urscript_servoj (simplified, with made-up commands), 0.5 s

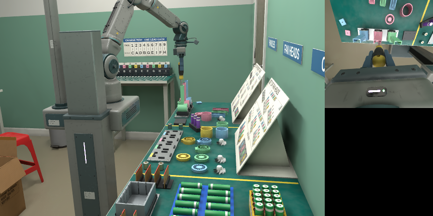R joints 19 29 -20 96 11 57 39, 493 -298 1065, 0 -1 -100, -99 -13 0, 31. Torso joints 582. Base. Camera -1285 -548 1285, 95 20 -24, 20 -98 -4
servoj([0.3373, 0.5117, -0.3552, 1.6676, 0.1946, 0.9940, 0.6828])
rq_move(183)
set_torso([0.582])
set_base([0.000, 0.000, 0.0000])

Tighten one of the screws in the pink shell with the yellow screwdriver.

servoj([0.2833, 0.5361, -0.4329, 1.6805, 0.2497, 0.9799, 0.9789])
rq_move(254)
set_base([0.000, 0.000, -0.0003])
